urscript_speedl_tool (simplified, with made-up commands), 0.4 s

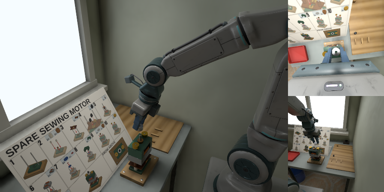R -14 425 561, -25 95 16, 51 -1 86, 26. Base. Camera 626, 1 48 87, 100 -1 0

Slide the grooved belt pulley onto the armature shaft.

speedl(in_tool([-0.022, -0.027, -0.019, 0.04, 0.00, -0.08]), a=5)
rq_move(254)
set_base([0.000, 0.000, 0.000])
